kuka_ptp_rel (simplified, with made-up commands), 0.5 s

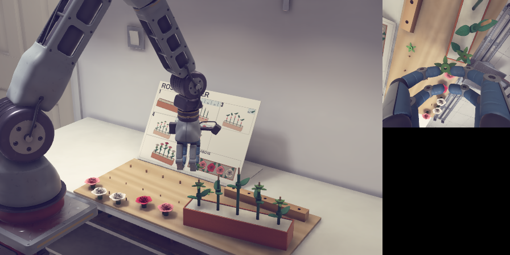R joints 22 30 123 0 27 130, 649 -169 161, 0 0 -100, -89 -46 0, 16, tips 19 -17 131, 18 15 132, -18 11 130, -18 -11 130. Torso joints 499. Base. Camera -416 -927 802, 76 53 -37, 57 -82 0

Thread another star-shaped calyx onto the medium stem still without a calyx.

PTP_REL {A1 6.93, A2 -0.41, A3 -4.94, A4 0.06, A5 5.40, A6 6.74}
GRIP(1.5)
SET_index({index_x 1.0, index_y 0.9, index_z -0.6})
